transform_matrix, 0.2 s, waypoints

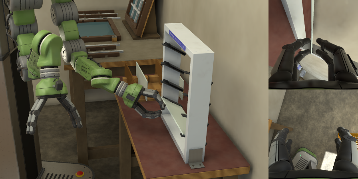R 271 -532 943, 15 -42 -89, -79 -59 15, 126, tips 18 -74 147, 18 74 147, -18 74 147, -18 -74 147. L 574 -213 856, 91 -12 -40, 42 16 90, 15, tips 18 15 146, 18 -16 146, -18 -16 146, -18 15 147. Base. Camera 636 -1527 1557, -11 90 -43, 99 12 0
right matrix: 0.589 -0.795 0.148 0.271 -0.688 -0.589 -0.423 -0.532 0.424 0.147 -0.894 0.943; gripper: 0.126; thumb: 0.018 -0.074 0.147; index: 0.018 0.074 0.147; middle: -0.018 0.074 0.147; ring: -0.018 -0.074 0.147
left matrix: 0.048 0.417 0.907 0.574 0.980 0.156 -0.124 -0.213 -0.193 0.895 -0.401 0.856; gripper: 0.015; thumb: 0.018 0.015 0.146; index: 0.018 -0.016 0.146; middle: -0.018 -0.016 0.146; ring: -0.018 0.015 0.147
base: 0.000 0.000 0.000

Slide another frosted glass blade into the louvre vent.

right matrix: 0.592 -0.792 0.148 0.271 -0.692 -0.594 -0.411 -0.532 0.413 0.140 -0.900 0.943
left matrix: 0.052 0.429 0.902 0.563 0.981 0.149 -0.127 -0.205 -0.189 0.891 -0.413 0.858; thumb: 0.018 0.014 0.146; index: 0.018 -0.016 0.147; ring: -0.018 0.014 0.146
